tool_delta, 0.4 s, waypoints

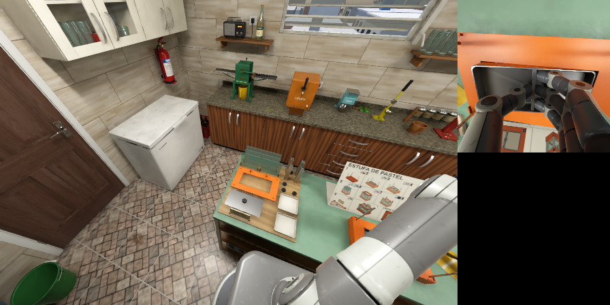R 806 867 203, 12 99 -6, -90 13 41, 0, tips 0 -13 174, 30 10 177, 0 10 177, -30 10 177. Base. Camera 934, 0 72 70, 100 0 0

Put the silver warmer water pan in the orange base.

R499502504494499500499t500522489i500488495m500488495r500490496 B500500500
